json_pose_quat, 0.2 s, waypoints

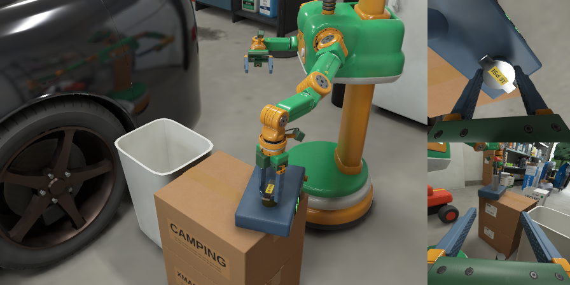R 270 -99 587, 6 100 -7, 100 -6 3, 80. L 292 545 531, 2 2 -100, -57 82 0, 54. Camera 403 1425 1294, 3 -83 -56, -100 -1 -5
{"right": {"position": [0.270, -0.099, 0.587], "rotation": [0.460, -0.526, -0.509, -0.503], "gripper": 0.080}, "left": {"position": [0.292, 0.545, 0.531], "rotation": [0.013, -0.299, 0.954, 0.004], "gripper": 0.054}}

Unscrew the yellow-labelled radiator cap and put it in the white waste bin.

{"right": {"position": [0.270, -0.099, 0.586], "rotation": [0.460, -0.525, -0.509, -0.504]}, "left": {"position": [0.292, 0.544, 0.536], "rotation": [0.015, -0.356, 0.934, -0.001], "gripper": 0.045}}
